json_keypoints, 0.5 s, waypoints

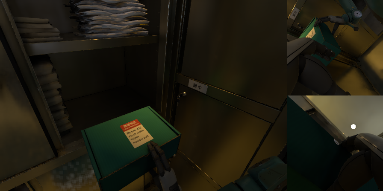R 360 -243 209, 99 -1 12, -12 1 99, 96, tips 14 -12 122, 21 113 119, 4 104 126. L 319 119 304, 17 1 -99, -2 100 1, 96, tips 16 12 123, 21 -106 124, 4 -107 125. Base. Head -34 29. Camera 115 -52 621, 72 -50 -48, -57 -82 0
{"right": {"points": [240.7, -242.2, 195.5, 366.6, -243.4, 151.8, 353.2, -242.7, 267.0], "thumb": [14.5, -11.6, 121.7], "index": [21.2, 112.8, 119.4], "middle": [4.1, 104.0, 126.1]}, "left": {"points": [298.4, 117.8, 422.3, 317.5, 177.3, 304.6, 319.6, 61.3, 303.5], "thumb": [15.6, 12.0, 123.1], "index": [21.1, -105.5, 124.3], "middle": [4.1, -106.8, 125.4]}, "base": [0.0, 0.0, 0.000], "head": [-0.601, 0.499]}

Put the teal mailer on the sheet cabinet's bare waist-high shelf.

{"right": {"points": [397.0, -280.3, 192.4, 522.9, -282.2, 153.0, 509.2, -278.7, 261.8], "thumb": [14.5, 6.3, 124.7], "index": [21.3, 106.8, 121.4], "middle": [4.3, 93.9, 127.6]}, "left": {"points": [298.4, 117.9, 422.4, 317.5, 177.4, 304.6, 319.6, 61.4, 303.5], "thumb": [16.1, 12.1, 123.1], "index": [21.0, -105.6, 124.3], "middle": [4.1, -106.1, 125.0]}, "base": [-0.1, 0.3, 0.000]}
